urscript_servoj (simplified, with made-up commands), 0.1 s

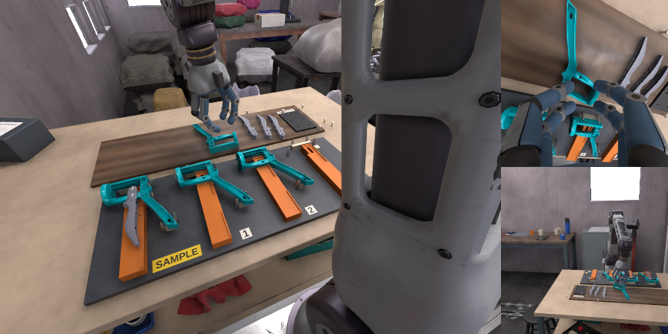R joints -11 13 103 -8 65 83, 801 60 88, 1 -13 -99, 36 -93 12, 28, tips 18 -22 146, 18 22 146, -18 22 146, -18 -22 146. Torso joints 221. Base. Head -22 42. Camera 327 159 359, 69 -27 -68, -37 -93 0
servoj([-0.1904, 0.2244, 1.8009, -0.1408, 1.1386, 1.4540])
rq_move(199)
set_thumb([0.018, -0.022, 0.146])
set_index([0.018, 0.022, 0.146])
set_middle([-0.018, 0.022, 0.146])
set_ring([-0.018, -0.022, 0.146])
set_torso([0.221])
set_base([0.000, 0.000, 0.0000])
set_head([-0.3766, 0.7416])

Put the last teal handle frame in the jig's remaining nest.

servoj([-0.2335, 0.3419, 1.6487, -0.1698, 1.1859, 1.5385])
set_index([0.018, 0.021, 0.146])
set_base([0.000, 0.000, -0.0001])
